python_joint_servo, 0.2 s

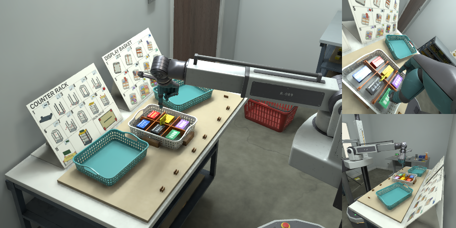R joints -30 94 195 -30 -98 96, 680 261 200, -3 11 -99, 36 -93 -11, 34, tips 15 11 122, 15 84 123, 7 36 86, -8 31 78, -18 32 70. Torso joints 704. Base. Camera -297 1367 1139, 54 -63 -56, -76 -65 1
arm.servo_j([-0.522, 1.641, 0.195, -0.531, -1.703, 1.676])
arm.gripper.move(0.034)
arm.move_thumb(0.015, 0.011, 0.122)
arm.move_index(0.015, 0.084, 0.123)
arm.move_middle(0.007, 0.036, 0.086)
arm.move_ring(-0.008, 0.031, 0.078)
arm.move_little(-0.018, 0.032, 0.070)
torso.move(0.704)
base.move(0.000, 0.000, 0.000)

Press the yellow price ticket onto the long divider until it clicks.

arm.servo_j([-0.528, 1.667, 0.152, -0.597, -1.627, 1.497])
arm.move_thumb(0.015, 0.010, 0.122)
arm.move_middle(0.007, 0.037, 0.086)
arm.move_ring(-0.008, 0.031, 0.077)
arm.move_little(-0.018, 0.033, 0.071)
